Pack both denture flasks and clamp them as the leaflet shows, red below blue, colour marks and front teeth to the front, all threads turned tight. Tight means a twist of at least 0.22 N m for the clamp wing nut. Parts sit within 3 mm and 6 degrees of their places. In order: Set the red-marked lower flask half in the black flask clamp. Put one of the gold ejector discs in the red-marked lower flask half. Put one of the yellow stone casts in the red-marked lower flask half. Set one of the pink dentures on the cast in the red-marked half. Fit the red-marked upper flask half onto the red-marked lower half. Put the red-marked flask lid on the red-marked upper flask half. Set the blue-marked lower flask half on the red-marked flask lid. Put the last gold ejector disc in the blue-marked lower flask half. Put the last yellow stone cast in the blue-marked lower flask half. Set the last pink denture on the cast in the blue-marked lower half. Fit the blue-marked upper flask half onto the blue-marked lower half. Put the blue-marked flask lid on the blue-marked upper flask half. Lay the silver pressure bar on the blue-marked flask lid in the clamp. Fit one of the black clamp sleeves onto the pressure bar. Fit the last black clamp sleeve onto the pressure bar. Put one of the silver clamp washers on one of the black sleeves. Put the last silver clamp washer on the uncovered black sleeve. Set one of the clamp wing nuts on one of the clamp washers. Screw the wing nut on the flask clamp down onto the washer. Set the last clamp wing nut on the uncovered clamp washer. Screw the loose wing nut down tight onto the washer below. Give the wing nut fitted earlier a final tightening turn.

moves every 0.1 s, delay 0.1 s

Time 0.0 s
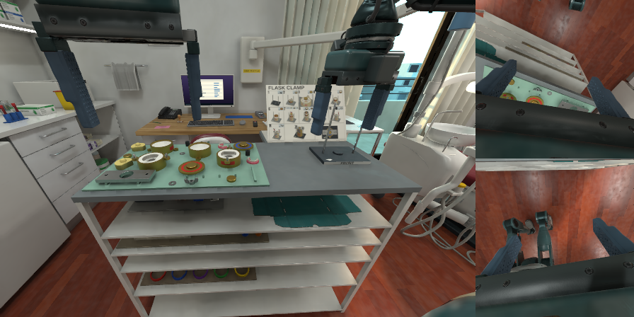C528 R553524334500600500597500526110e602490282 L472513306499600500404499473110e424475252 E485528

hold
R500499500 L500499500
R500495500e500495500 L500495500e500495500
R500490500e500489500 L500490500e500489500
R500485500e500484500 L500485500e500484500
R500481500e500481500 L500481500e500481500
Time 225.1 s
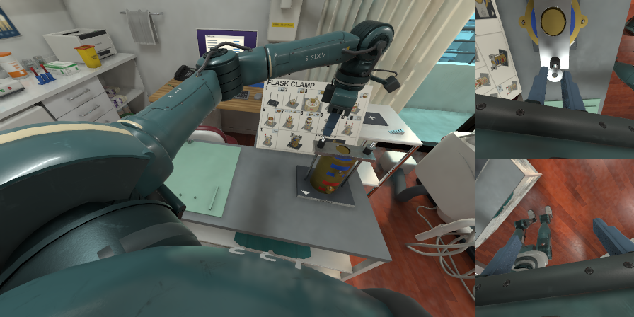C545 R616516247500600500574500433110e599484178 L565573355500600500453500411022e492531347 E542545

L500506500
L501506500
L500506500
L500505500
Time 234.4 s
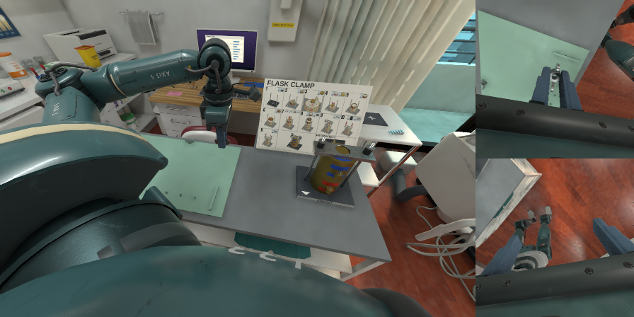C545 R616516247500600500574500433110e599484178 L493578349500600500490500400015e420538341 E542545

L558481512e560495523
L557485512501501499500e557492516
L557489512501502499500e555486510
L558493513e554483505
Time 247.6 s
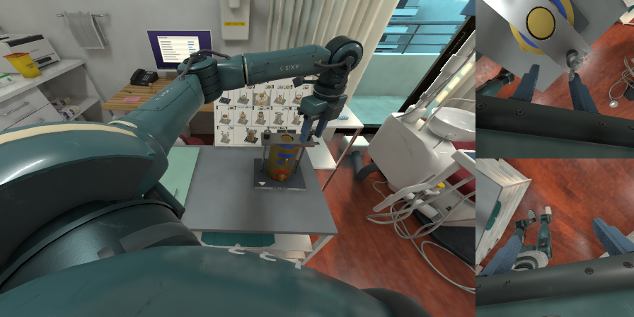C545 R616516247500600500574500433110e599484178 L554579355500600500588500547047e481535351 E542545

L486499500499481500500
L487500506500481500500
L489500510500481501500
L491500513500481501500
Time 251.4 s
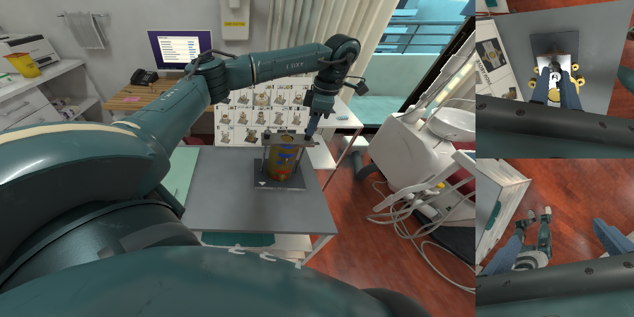C545 R616516247500600500574500433110e599484178 L558579364499600501457500410016e485535350 E542545

hold
hold
L501500499499500499514
hold
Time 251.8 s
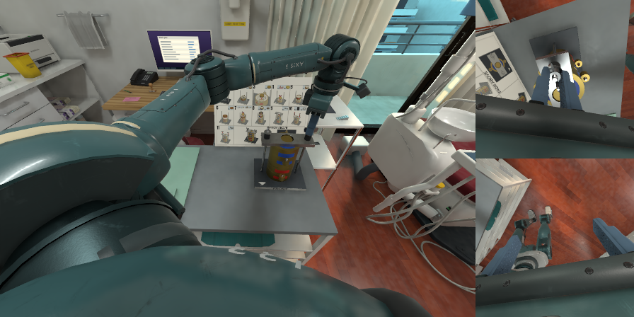C545 R616516247500600500574500433110e599484178 L558579364499600500449500414016e485535350 E542545

L500500500500500500500
hold
L500493500
L500480500499500499500
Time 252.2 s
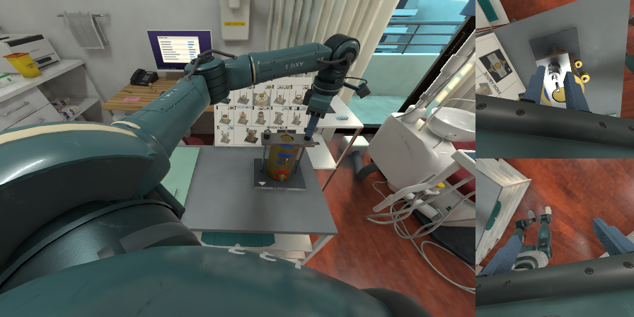C545 R616516247500600500574500433110e599484178 L558579364500600500449500414030e485535350 E542545

L493469502
L479465505500498500500
L462472509500497500500
L447487513500496500500e449495508
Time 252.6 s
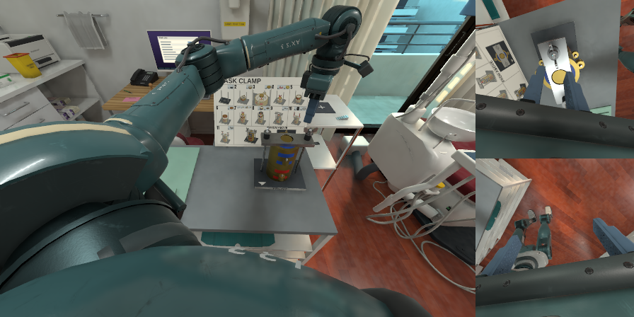C545 R616516247499600500574501433110e599484178 L552566365501600500451500413030e481530351 E542545

L438499515500494500500
L436504515500494500500
L436508514499494501500
L437511514499494501500
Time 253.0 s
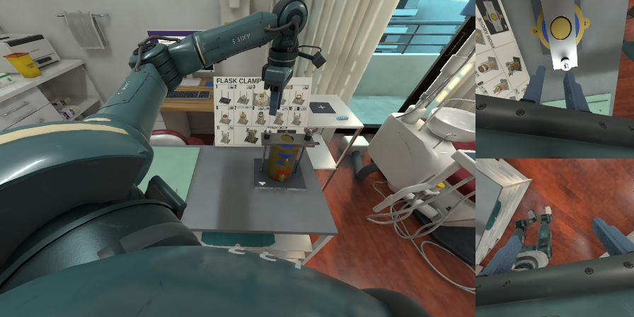C545 R616516247499600500574501433110e599484178 L525566371501600500458501409030e458530353 E542545

L438514514500494501500
L437516514500494501500
L438518514500493500500
L439519514500493500500
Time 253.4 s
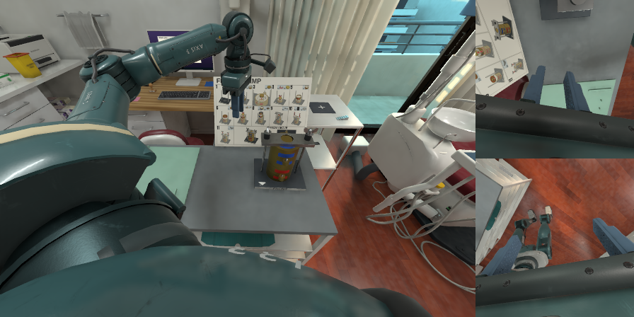C545 R616516247499600500574501433110e599484178 L498572377501600500466500406030e434535348 E542545

L439519514500493501500
L439519514500493501500
L439519514500493500500
L440518514500494500500
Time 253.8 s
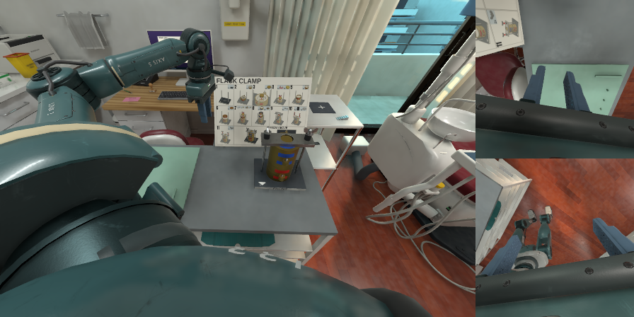C545 R616516247499600500574501433110e599484178 L471580383501600500477500403030e415537337 E542545

L439519514500494501500
L439519514500493501500
L439519514500493500500
L439519514500493500500
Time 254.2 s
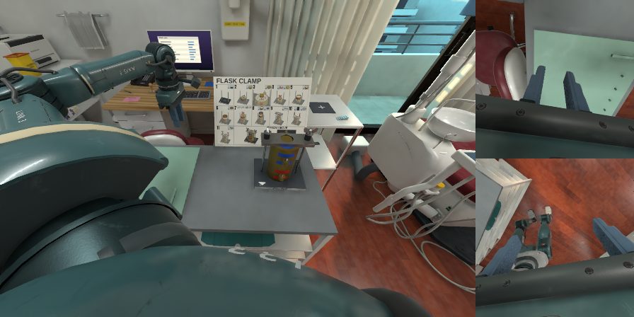C545 R616516247499600500574501433110e599484178 L444589389501600499487499401030e404537327 E542545

L439519514500493500500e491501490
L439518514500493500500e494502493
L440518513501493501500e498501498
L440519513501494501500e502501504
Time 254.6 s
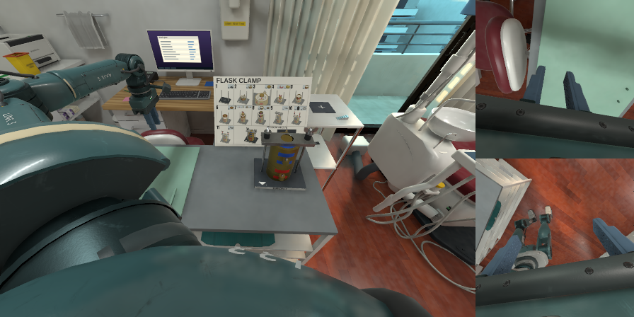C545 R616516247500600500574501433110e599484178 L417597395501600499497499400030e400537323 E542545

L448527512500495500500
L462540510500496500500
L478544506501497501500
L491539503
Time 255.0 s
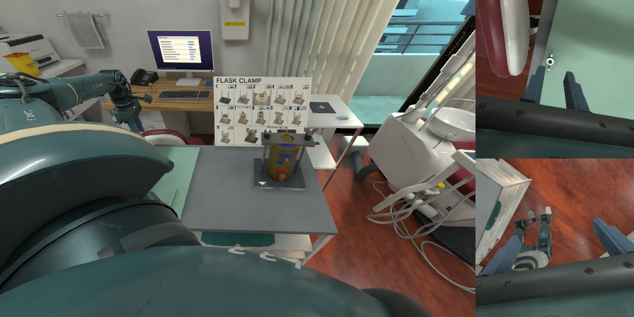C545 R616516247500600500574500433110e599484178 L397611400501600499505499400030e403538326 E542545

L500527501
L502512500
L501503500
hold
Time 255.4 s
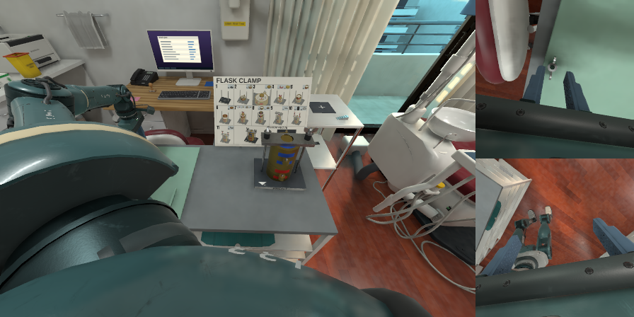C545 R616516247500600500574501433110e599484178 L396620400501600500505500400030e407540330 E542545

hold
L500508502
L499515503500500501500
L499516502
L499513501
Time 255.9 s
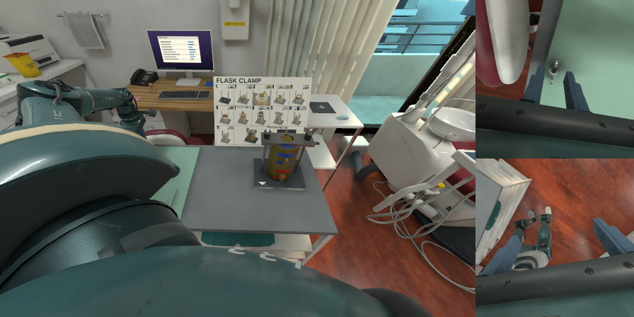C545 R616516247500600500574500433110e599484178 L396625401500600500505500400030e409541332 E542545

L500511500
L500509500
L500506500
hold
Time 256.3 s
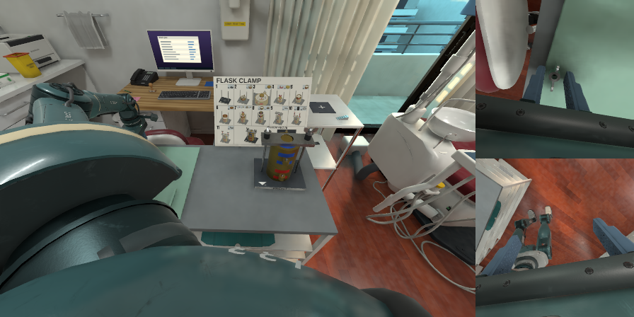C545 R616516247500600500574500433110e599484178 L396629401500600499505499400030e411543334 E542545

hold
L500500500500500500479
hold
hold
hold
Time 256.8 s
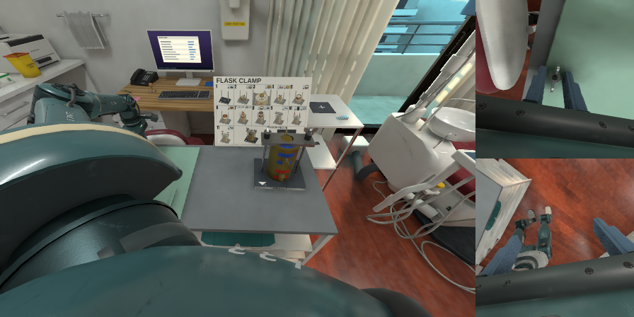C545 R616516247500600500574500433110e599484178 L396629401500600500505500400021e411543334 E542545

hold
hold
hold
L500500500500500500504
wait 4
L500487500
L500471500
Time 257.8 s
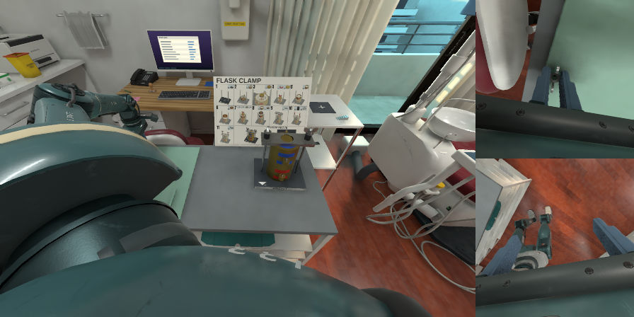C545 R616516247500600500574500433110e599484178 L396629401500600499505499400015e411543334 E542545

L502455498
L508447497
L522449494500501499500
L538456490
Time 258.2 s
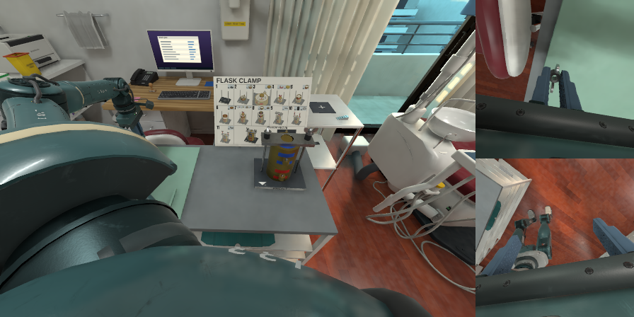C545 R616516247500600500574500433110e599484178 L397612400500600500505500400015e404538328 E542545

Re500499500 L549465486499502500500e490499487
L556472484499503500500e495501493
L558476484499503500500e499501499
L559477484499503500500
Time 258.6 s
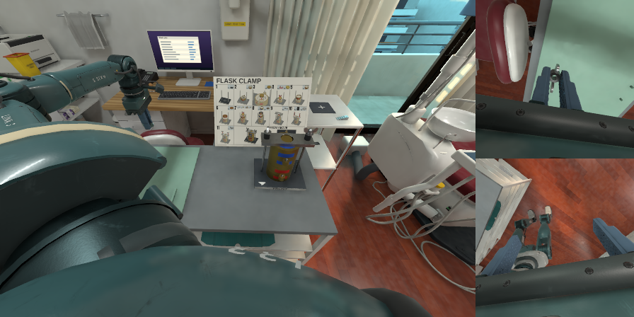C545 R616516247500600500574500433110e599484178 L416596395500600501502501400015e399537322 E542545

L559477484499503499500
L559477484499503499500
L558477484499503499500
L559477484499503500500
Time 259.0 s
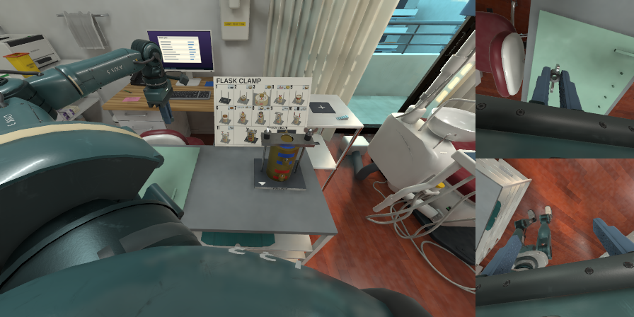C545 R616516247500600500574500433110e599484178 L441585388500600500498500400015e402537325 E542545

L558477484499503500500
L558478484500503499500
L557479484500503499500
L557481484e532494524
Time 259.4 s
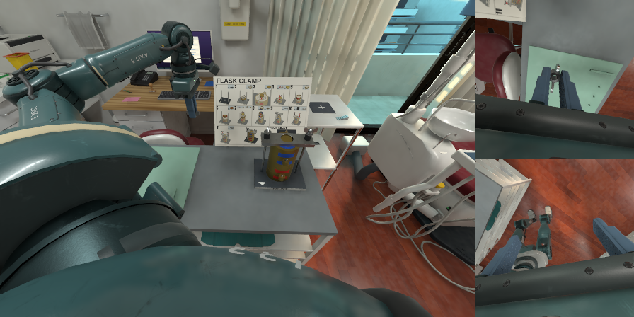C545 R616516247500600500574500433110e599484178 L467575381500600500494500400015e411537334 E542545

L557484484499502500500e536492524
L557488484500503500500e538492522
L556493484500503500500
L556496484
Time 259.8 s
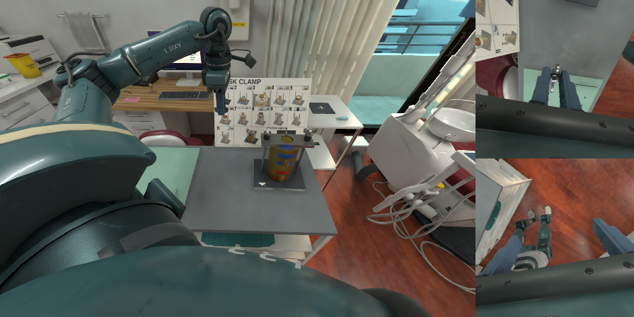C545 R616517247500600500574500433110e599484178 L492568374500600500490500400015e426534345 E542545

L556500484499502499500
L554502485
L544502488500501500500
L534502491501501500500
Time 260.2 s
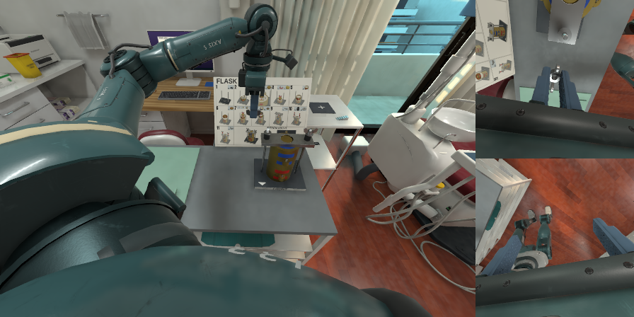C545 R616516247500600500574500433110e599484178 L516567368500600499487499401015e445533352 E542545

L518501495
hold
hold
hold
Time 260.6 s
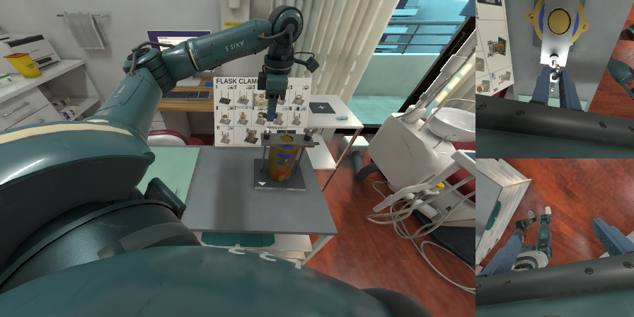C545 R616516247500600500574500433110e599484178 L525568365500600500487500401015e453533353 E542545

hold
hold
L500501500
L500503500
L500505500
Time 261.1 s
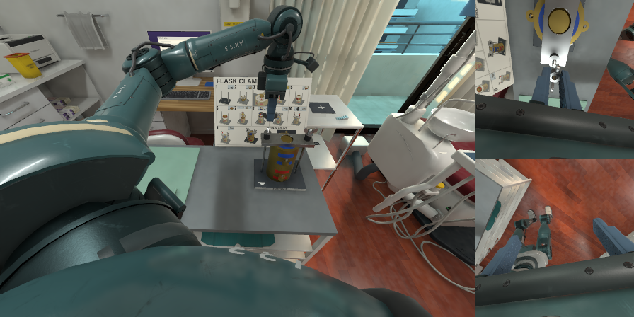C545 R616516247500600500574500433110e599484178 L525568365500600500486500401015e453533353 E542545

L500506500
L500506500
L500505500500501500500
L500505500
